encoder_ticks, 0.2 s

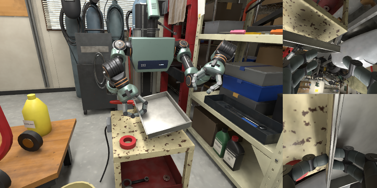R joints 45 10 83 38 -110 -78, 642 -201 75, 25 44 -86, -8 89 44, 0, tips 0 -10 130, 12 6 131, -12 6 132. L joints 50 -2 89 41 -106 -118, 652 76 186, 37 -65 -67, 82 57 -10, 45, tips 0 32 145, 12 -30 147, -12 -30 147. Torso joints 276. Camera 1232 -324 412, -91 20 -37, 21 98 1
2563,2162,2995,2476,795,1161,0,0,-10,130,12,6,131,-12,6,132,2621,2030,3064,2512,846,705,45,0,32,145,12,-30,147,-12,-30,147,276

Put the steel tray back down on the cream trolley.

2524,2129,3064,2392,792,1100,0,0,4,119,12,-8,121,-12,-5,125,2620,2030,3064,2512,847,705,45,0,32,145,12,-30,147,-12,-30,147,276
